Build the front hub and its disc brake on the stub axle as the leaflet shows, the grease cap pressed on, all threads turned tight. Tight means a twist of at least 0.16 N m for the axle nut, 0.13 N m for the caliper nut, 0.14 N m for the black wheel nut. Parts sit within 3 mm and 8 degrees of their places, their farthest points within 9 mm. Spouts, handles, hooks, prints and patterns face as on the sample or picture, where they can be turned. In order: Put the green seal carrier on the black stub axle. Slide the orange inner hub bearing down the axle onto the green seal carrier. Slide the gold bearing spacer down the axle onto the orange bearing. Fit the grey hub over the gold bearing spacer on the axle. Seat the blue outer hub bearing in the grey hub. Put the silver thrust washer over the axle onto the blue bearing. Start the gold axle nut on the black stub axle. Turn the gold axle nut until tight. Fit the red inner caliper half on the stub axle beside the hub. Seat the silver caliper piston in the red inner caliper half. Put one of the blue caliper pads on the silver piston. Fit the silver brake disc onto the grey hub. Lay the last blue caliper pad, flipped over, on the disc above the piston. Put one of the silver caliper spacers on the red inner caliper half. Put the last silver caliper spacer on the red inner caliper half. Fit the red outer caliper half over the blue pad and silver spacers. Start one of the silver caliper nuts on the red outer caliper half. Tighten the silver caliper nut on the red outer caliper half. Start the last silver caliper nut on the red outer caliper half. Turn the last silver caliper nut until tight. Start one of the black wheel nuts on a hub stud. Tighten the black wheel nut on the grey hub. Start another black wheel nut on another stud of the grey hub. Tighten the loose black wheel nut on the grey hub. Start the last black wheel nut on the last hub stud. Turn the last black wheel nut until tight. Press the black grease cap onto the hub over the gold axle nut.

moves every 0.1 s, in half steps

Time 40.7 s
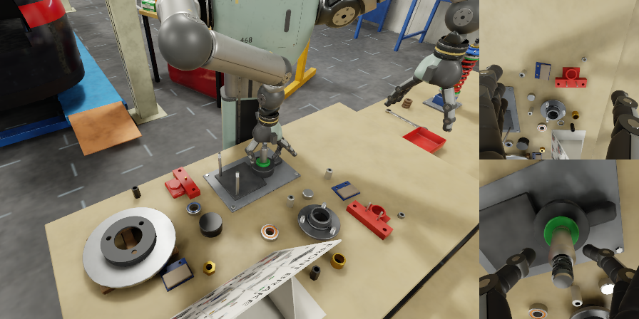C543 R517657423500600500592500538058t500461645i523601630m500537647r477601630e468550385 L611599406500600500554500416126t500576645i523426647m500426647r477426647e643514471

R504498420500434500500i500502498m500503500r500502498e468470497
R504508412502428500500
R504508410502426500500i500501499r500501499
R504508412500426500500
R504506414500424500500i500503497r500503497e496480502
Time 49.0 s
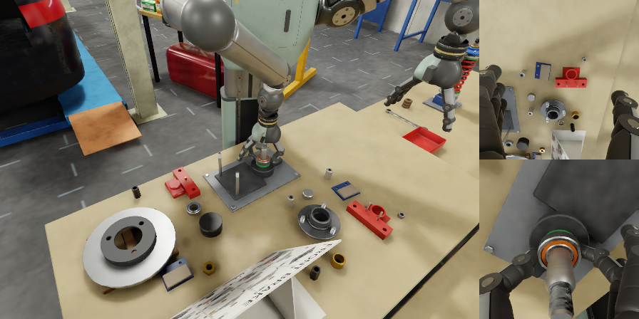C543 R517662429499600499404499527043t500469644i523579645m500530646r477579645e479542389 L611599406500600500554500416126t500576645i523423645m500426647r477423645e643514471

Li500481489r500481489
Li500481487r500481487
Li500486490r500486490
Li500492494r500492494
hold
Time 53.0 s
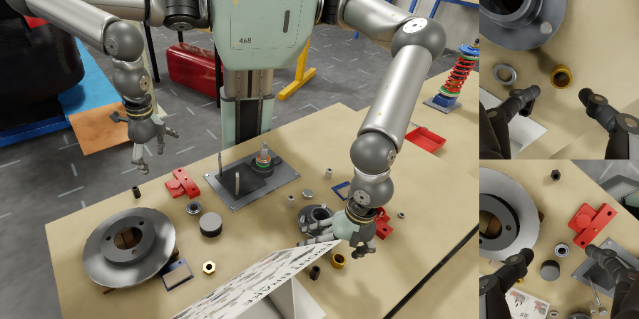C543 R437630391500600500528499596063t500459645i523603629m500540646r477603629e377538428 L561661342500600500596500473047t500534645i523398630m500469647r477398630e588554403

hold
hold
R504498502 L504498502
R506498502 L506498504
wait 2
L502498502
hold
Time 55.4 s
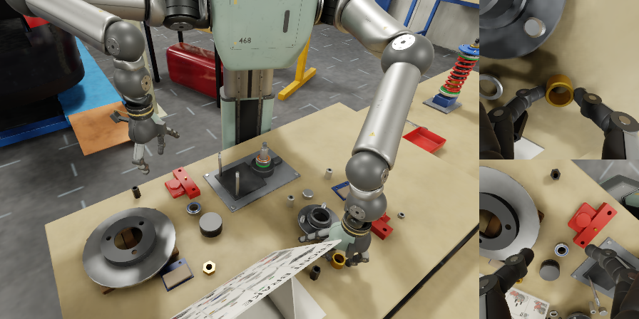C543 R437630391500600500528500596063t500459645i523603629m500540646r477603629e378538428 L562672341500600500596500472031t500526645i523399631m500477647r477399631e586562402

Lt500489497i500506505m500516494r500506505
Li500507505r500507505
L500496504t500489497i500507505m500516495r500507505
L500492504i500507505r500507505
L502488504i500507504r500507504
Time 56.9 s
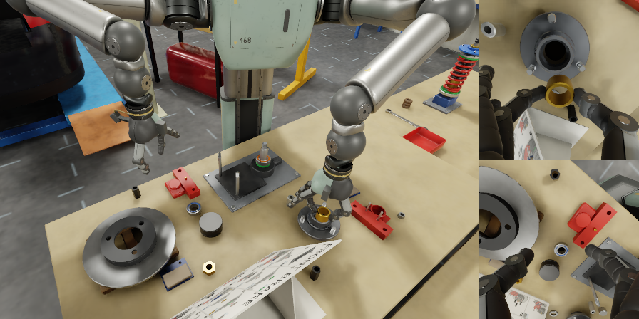C543 R437630391500600501528499596063t500459645i523603629m500540646r477603629e378538428 L550648365500600500582499443029t500524645i523418644m500478646r477418644e599541407

L450456597502540500500e502456510
L450460599502540500500e494464506
L448464601502542500500e488470502
L448468601502542500500e478476499
L448472601500542500500e470476497
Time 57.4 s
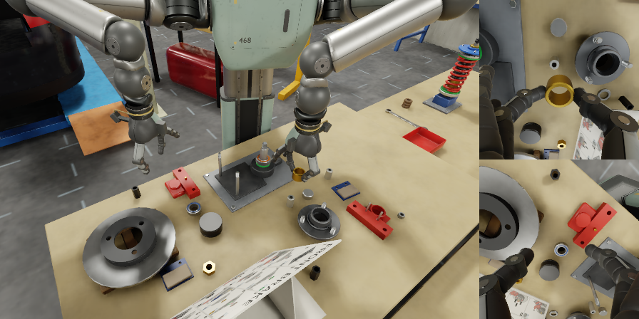C543 R437630391500600500528499596063t500459645i523603629m500540646r477603629e378538428 L535638392501600500554499416029t500524645i523418644m500478646r477418644e597531409

L446476603502542500500e462480493
L446480603502542500500e452482491
L450484597502540500500e446484491
L454486591502538502500e444486493
L460488579500534502500
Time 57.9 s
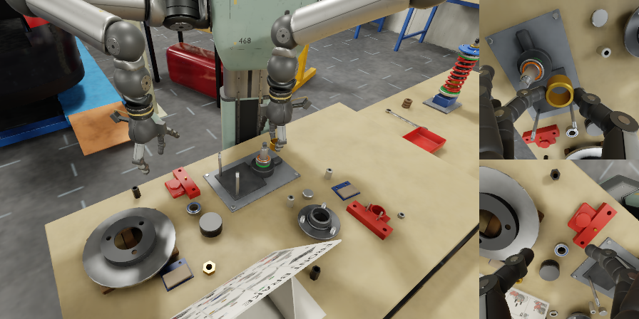C543 R437630391500600500528499596063t500459645i523603629m500540646r477603629e378538427 L521633418500600500518500402029t500524645i523418644m500478646r477418644e583526407

L469496563500526500500
L479504545502516500500
L489510524502508500500
L496512510500504502500
L502506504
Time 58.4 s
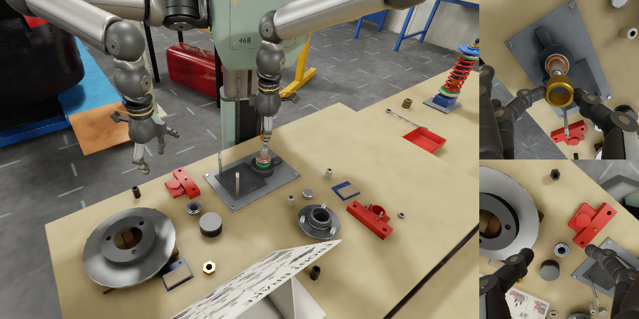C543 R437630391500600500528499596063t500459645i523603629m500540646r477603629e378538427 L515634428500600500504500400029t500524645i523418644m500478646r477418644e574527405

hold
hold
hold
L500504504500500498500
L500510506
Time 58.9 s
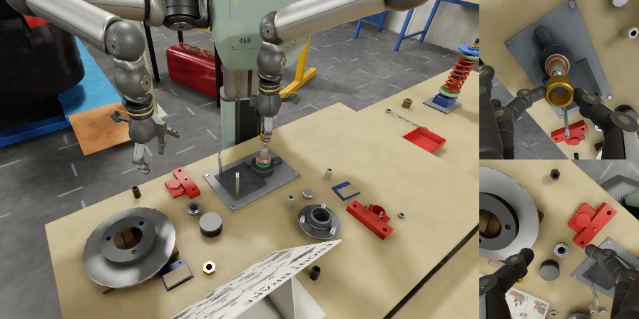C543 R437630391500600500528500596063t500459645i523603629m500540646r477603629e378538427 L515635428500600500504500400029t500524645i523418644m500478646r477418644e574527405

L500512506500500498500
L500512506500500498500
L500516504
L500520504
L502524504
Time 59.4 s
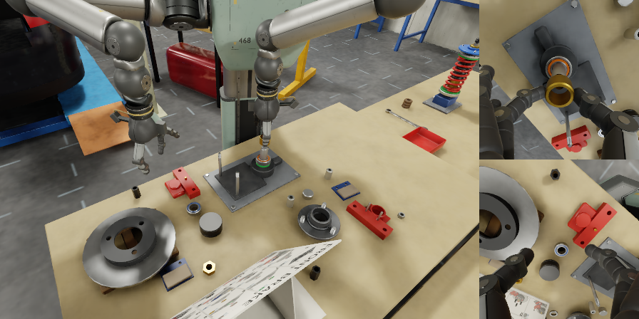C543 R437630391500600500528500596063t500459645i523603629m500540646r477603629e378538427 L515640429502600500504500400029t500524645i523418644m500478646r477418644e571531404

L502526502
L502524502
L500518504
L500522504
L502530504
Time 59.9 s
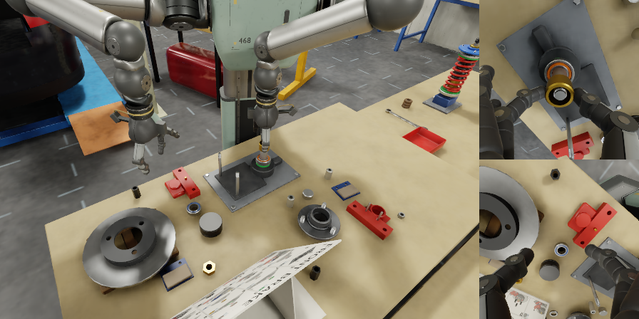C543 R437630391500600500528500596063t500459645i523603629m500540646r477603629e378538427 L515645429502600500504500400029t500524645i523418644m500478646r477418644e569536402

L500538504
L500538504
L500530504
L500518504
L500508504
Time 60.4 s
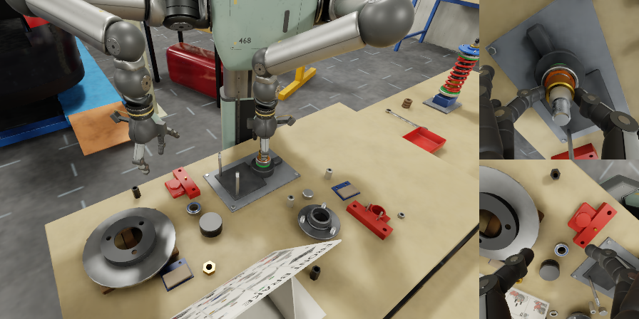C543 R437630391500600500528499596063t500459645i523603629m500540646r477603629e378538427 L515655429502600500504500400028t500525645i523418644m500478646r477418644e567543401

hold
hold
Lt500494498m500508498
L500500504t500499500m500501500
Lt500501500m500499500
hold
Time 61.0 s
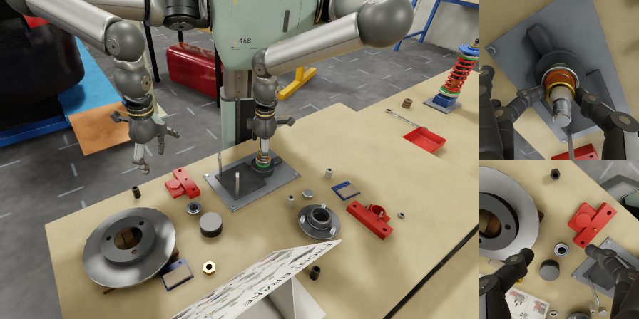C543 R437630391500600500528499596063t500459645i523603629m500540646r477603629e378538427 L515655429502600500504500400031t500526645i523418644m500477647r477418644e567543401

L502498502t500501500m500499500
L502496502m500499500e502490500
L502486502t500504500i500499499m500495500r500499499
L502470502t500506500i500489493m500494500r500489493
L506442498500498500500i500486492r500486492
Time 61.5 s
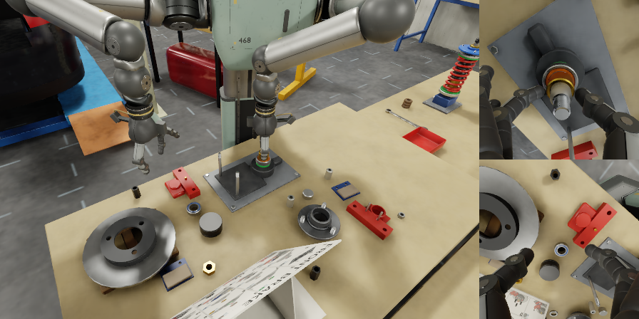C543 R437630391500600500528499596063t500459645i523603629m500540646r477603629e378538427 L515652429502600500504500400039t500530645i523416642m500473647r477416642e567540401

L510420490500494500500t500502500i500487491m500497500r500487491
L523410471500484500500i500489492r500489492
L535412451500472500500t500501500i500492494m500498500r500492494
L550442429500462500500t500504500i500495495m500495500r500495495e587460526
L562476412500452500500t500508500i500498498m500492500r500498498e585484524
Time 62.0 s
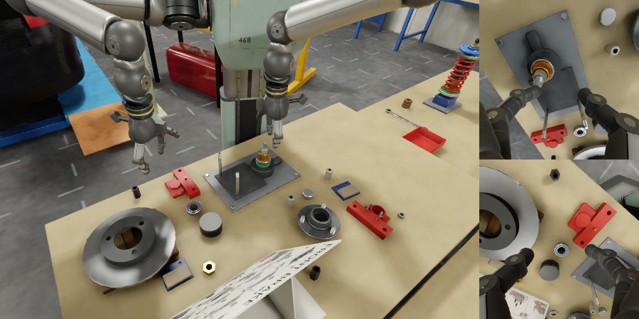C543 R437630391500600500528500596063t500459645i523603629m500540646r477603629e378538427 L522632419501600500523500403046t500533645i523399631m500469647r477399631e584525407

L566504406500448500500t500510500i500498498m500489500r500498498
L566520404498448500500t500510500i500496496m500490500r500496496
L566532406498450500500m500494500
L564538408498450500500
L564544410498450500500i500497498r500497498e530536501
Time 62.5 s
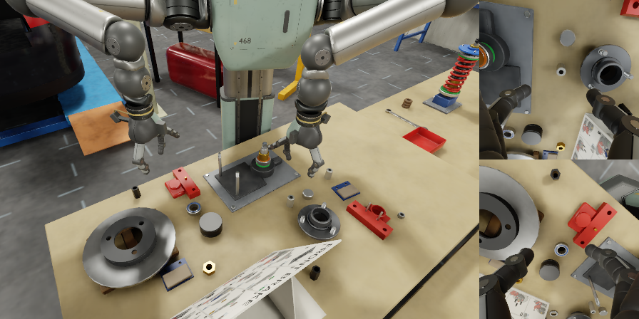C543 R437630391500600500528500596063t500459645i523603629m500540646r477603629e378538428 L539638392501600501566500425068t500544645i523400632m500458647r477400632e601532410

L560546413498452500500e522532499
L554542421496458500500
L546538435496464500500
L533526455498474500500
L521516473498484500500
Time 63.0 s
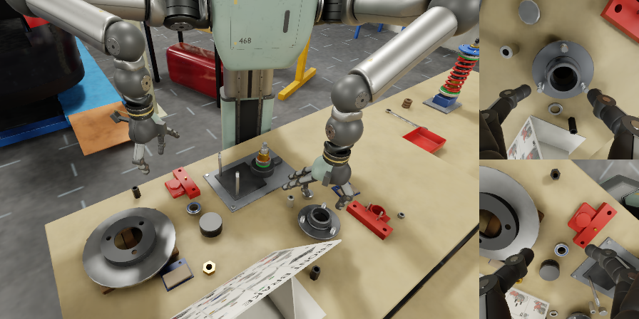C543 R437630391500600500528499596063t500459645i523603629m500540646r477603629e378538428 L553648372500600501589500454069t500545645i523398629m500458647r477398629e605540410

L510506490
L504500498498498500500
L500498502
L500498502500500500500
hold
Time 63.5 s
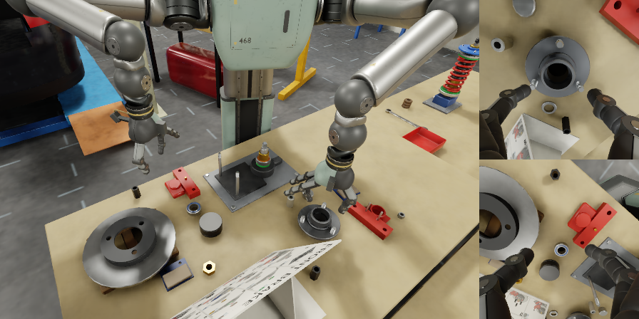C543 R437630391500600500528500596063t500459645i523603629m500540646r477603629e378538428 L554649370500600500590500457069t500545645i523398629m500458647r477398629e605541409

L502500504
L500510504
L500522504500498500500
L498536504
L498544504
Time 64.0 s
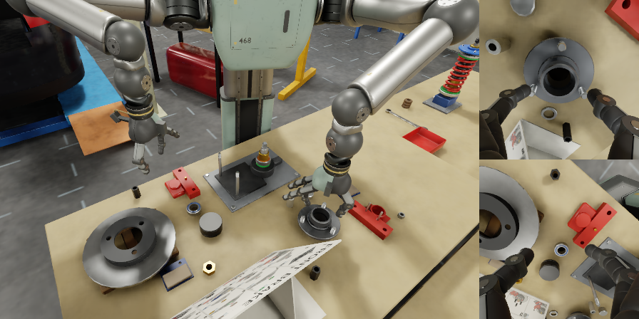C543 R437630391500600500528500596063t500459645i523603629m500540646r477603629e378538428 L554656371501600500591500458069t500545645i523398629m500458647r477398629e604544408

L498540502
L498532504500498502500
L500524504
L502520502t500498500m500502500
Lt500495500m500505500
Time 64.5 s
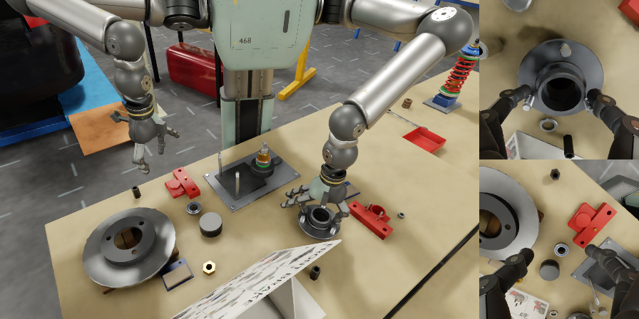C543 R437630391500600500528500596063t500459645i523603629m500540646r477603629e378538428 L553663371500600500591500459068t500544645i523398629m500458647r477398629e603550407

hold
Lt500495500m500505500
Lt500495500m500505500
L502500504t500495500m500505500
Lt500501500m500505500
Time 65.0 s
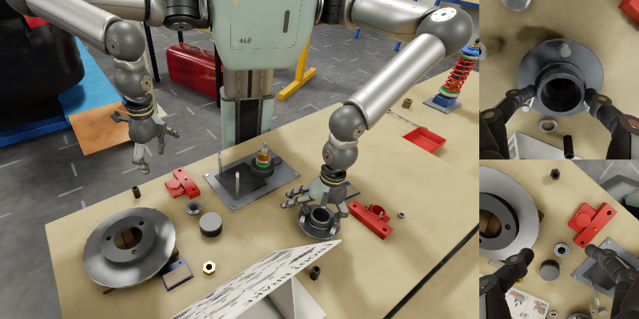C543 R437630391500600500528500596063t500459645i523603629m500540646r477603629e378538428 L553663371500600500591500458055t500539645i523398629m500466647r477398629e603551407

Lt500501500m500505500
Lt500499500m500501500
Lt500486498i500503502m500517496r500503502
L502498502t500473494i500506505m500534488r500506505
Lt500465489i500506505m500545479r500506505
Li500506505r500506505
L500496502t500466488i500506505m500546478r500506505
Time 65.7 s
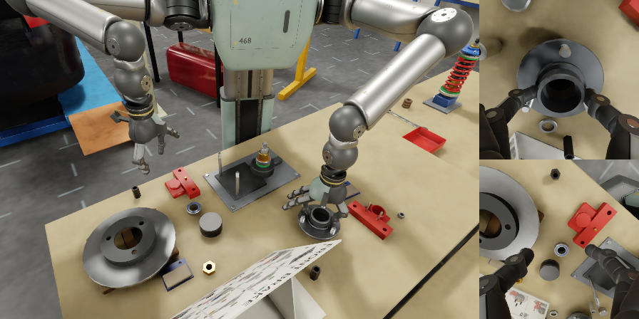C543 R437630391500600500528499596063t500459645i523603629m500540646r477603629e378538428 L553664371500600500591500459050t500537645i523404634m500469646r477404634e603551407

L500494502i500507505r500507505e496490498
L500492502i500507504r500507504
L500488504i500507504r500507504
L500482502i500507504r500507504
L500474502498502498500i500507504m500547477r500507504
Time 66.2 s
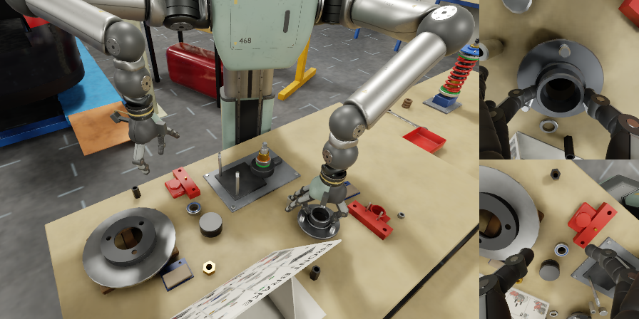C543 R437631391500600501528499596063t500459645i523603629m500540646r477603629e378538428 L553663371500600501591501458050t500536645i523414641m500468647r477414641e602549407

L496458508498506498500t500467489i500507504r500507504
L490446518500512500500
L481432536500526500500
L469428553500540500500
L458432569500550500500
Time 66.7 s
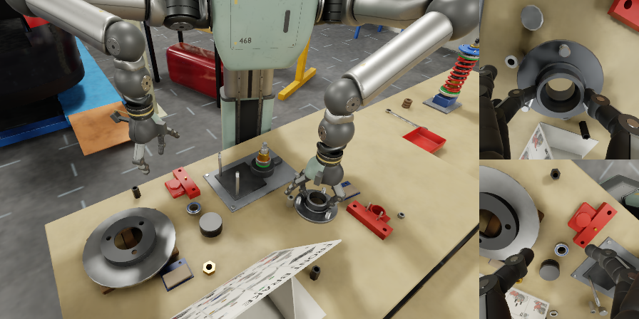C543 R437630391500600501528499596063t500459645i523603629m500540646r477603629e378538428 L549650378500600500581500442050t500536645i523421645m500469646r477421645e604540409

L452434577500558500500e482452504
L450432583502562500500e476446505
L450434585502564500500e470448505
L446440587502566500500e466452503
L446448587502566500500e458456501
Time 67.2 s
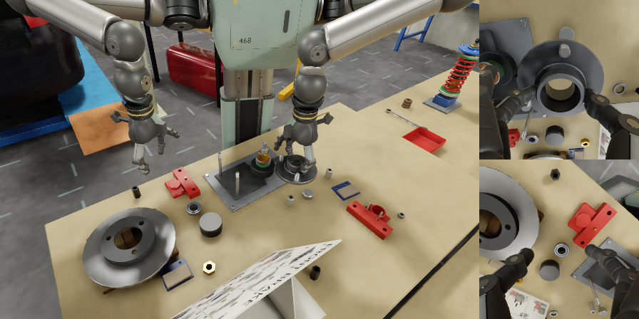C543 R437630391500600501528499596063t500459645i523603629m500540646r477603629e378538428 L534634400500600500535500406050t500536645i523421645m500469646r477421645e597527410

L446454589502568500500e450462499
L444460591502568500500e442466497
L448466585502564500500e440472497
L454472575502558502500e442478501
L463482561502546502500e450486501
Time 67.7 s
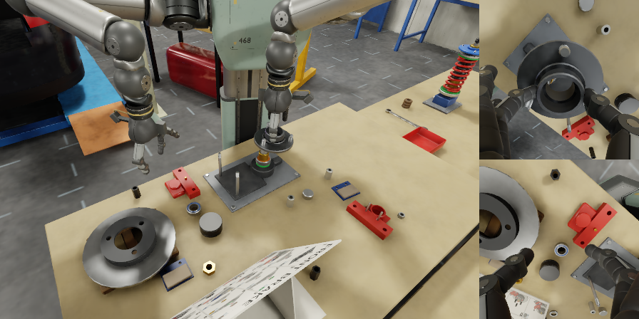C543 R437630391500600500528499596063t500459645i523603629m500540646r477603629e378538427 L520626422501600500475500403050t500536645i523421645m500469646r477421645e582519409

L473492549502534500500e456492499
L485500528500520500500e470500497
L494504514500510502500e488504498
L500502504e500504500
hold
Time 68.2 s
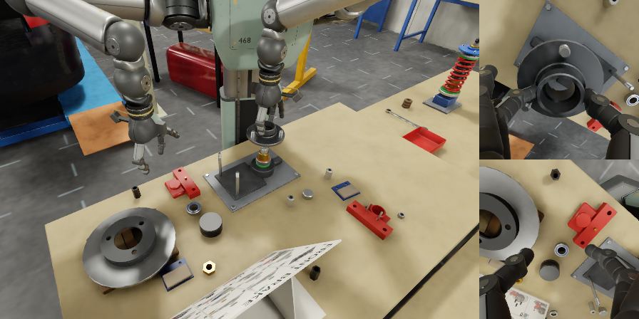C543 R437630391500600501528499596063t500459645i523603629m500540646r477603629e378538427 L515628429500600501458501409050t500536645i523421645m500469647r477421645e575519408

hold
hold
L500502504498498498500
L500514506498498496500
L500526506
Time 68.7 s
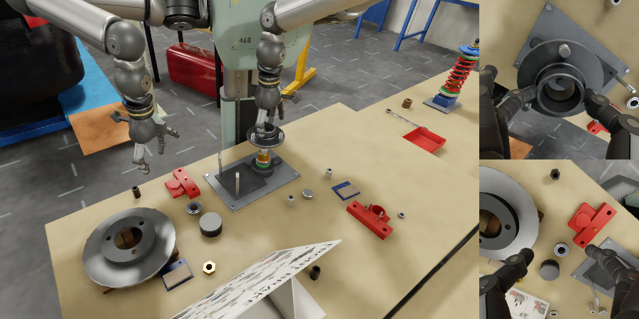C543 R437630391500600500528500596063t500459645i523603629m500540646r477603629e378538427 L515630429502600500459501409050t500536645i523421645m500469647r477421645e572520408

L500532504
L502536502
L502534502
L500530504e484522494
L500526504e484520496
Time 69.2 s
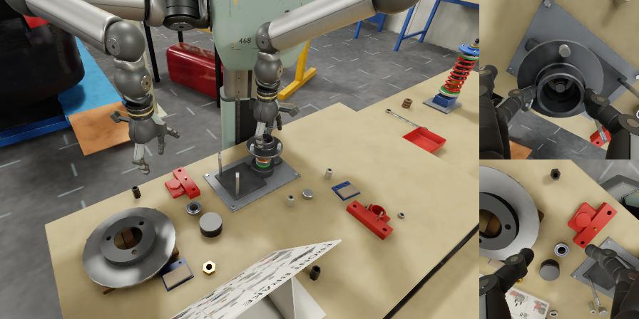C543 R437630391500600501528499596063t500459645i523603629m500540646r477603629e378538427 L515641429502600500459501409050t500536645i523421645m500469646r477421645e568528404

L502520504e492518496
L502512504e496512498
L502510502e498512498
L502512504e496514498
L502512504e496514498
